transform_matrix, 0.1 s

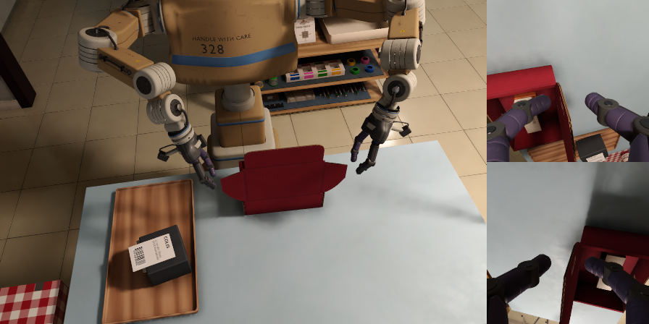R 521 -92 198, 20 34 -92, -98 0 -21, 33, tips 0 -25 146, 0 25 147. L 520 299 197, 19 -34 -92, 98 0 21, 34, tips 0 25 146, 0 -25 147. Base. Camera 1204 0 1054, -65 0 -76, 8 99 -7
right matrix: 0.071 -0.978 0.197 0.521 -0.940 0.001 0.340 -0.092 -0.333 -0.210 -0.919 0.198; gripper: 0.033; thumb: 0.000 -0.025 0.146; index: 0.000 0.025 0.147
left matrix: 0.074 0.978 0.194 0.520 0.939 -0.003 -0.344 0.299 -0.336 0.207 -0.919 0.197; gripper: 0.034; thumb: 0.000 0.025 0.146; index: 0.000 -0.025 0.147
base: 0.000 0.000 0.000

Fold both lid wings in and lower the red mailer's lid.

right matrix: 0.070 -0.978 0.197 0.521 -0.941 0.001 0.340 -0.092 -0.332 -0.210 -0.920 0.198; gripper: 0.034; thumb: 0.000 -0.026 0.146; index: 0.000 0.026 0.147
left matrix: 0.074 0.978 0.195 0.520 0.939 -0.002 -0.344 0.296 -0.336 0.208 -0.919 0.198
